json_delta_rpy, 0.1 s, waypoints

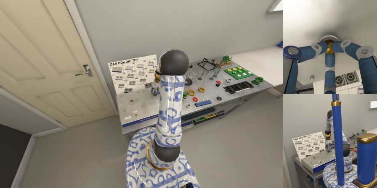R 486 -150 959, 2 5 -100, 77 63 5, 9, tips 0 -13 145, 12 5 144, -10 6 145. Base. Camera 13 128 1595, 61 -19 -77, -31 -95 0

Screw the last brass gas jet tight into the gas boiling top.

{"arm": {"position": {"x": -1.3, "y": 0.4, "z": -0.1}, "rotation": {"roll": -0.4, "pitch": 1.5, "yaw": -26.0}, "grip": 0.00, "thumb": {"thumb_x": 1.0, "thumb_y": 12.4, "thumb_z": -6.4}, "index": {"index_x": -14.6, "index_y": -10.8, "index_z": -9.9}, "middle": {"middle_x": 13.9, "middle_y": -9.5, "middle_z": -9.3}}, "base": {"forward": -0.1, "left": 0.8, "turn_left": 0.0}}
